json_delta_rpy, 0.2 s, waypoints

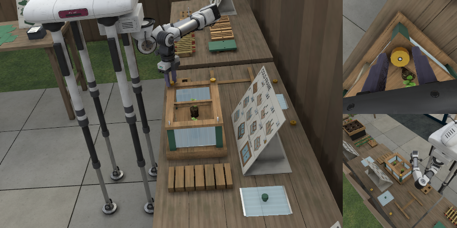R 369 -231 192, 0 -1 -100, 60 80 0, 37. Base. Camera 519 -1766 1058, -9 82 -56, 99 3 -11

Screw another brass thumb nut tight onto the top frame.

{"arm": {"position": {"x": -0.3, "y": -0.1, "z": -0.1}, "rotation": {"roll": -0.1, "pitch": 0.2, "yaw": 29.1}}, "base": {"forward": -0.1, "left": 0.1, "turn_left": 0.0}}
